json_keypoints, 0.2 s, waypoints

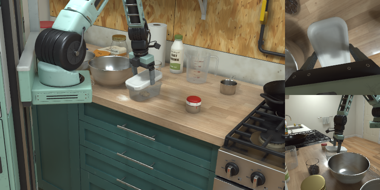R 562 267 89, 16 11 -98, 56 -83 0, 97. Camera 262 -1291 684, 17 90 -39, 98 -17 4
{"arm": {"points": [542.9, 254.4, 206.8, 529.6, 315.7, 88.9, 595.2, 218.9, 89.2]}}

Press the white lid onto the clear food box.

{"arm": {"points": [555.6, 263.1, 197.4, 540.4, 317.6, 78.8, 600.6, 229.1, 78.7]}}
